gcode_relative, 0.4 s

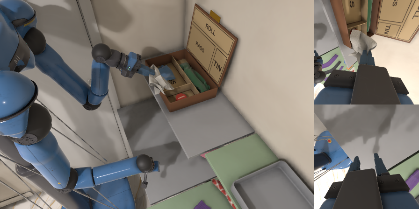R 404 -180 102, 21 24 -95, 92 -39 11, 44. L 505 19 580, 79 -21 -57, 55 -14 82, 2. Base. Camera 303 -669 1196, 20 63 -75, 93 -36 -5

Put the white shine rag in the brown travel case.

T1 G91 G1 X0.2 Y-0.2 Z-0.5
T2 G91 G1 X55.1 Y53.3 Z2.5 A0.5 B1.4 C6.8 S0.0
